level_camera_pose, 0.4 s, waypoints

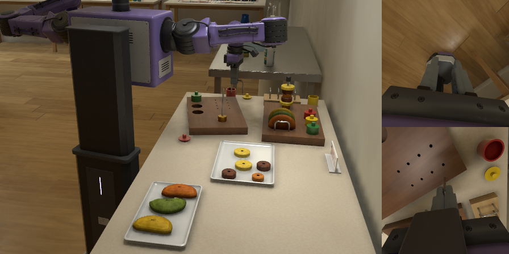R 190 528 1779, 1 100 0, 35 0 94, 5. L -549 432 2054, 0 100 0, 94 0 35, 28. Base. Camera 649, 0 39 92, 100 -1 0
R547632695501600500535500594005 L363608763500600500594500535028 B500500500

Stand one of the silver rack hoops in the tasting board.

R529637690500600500495500600000
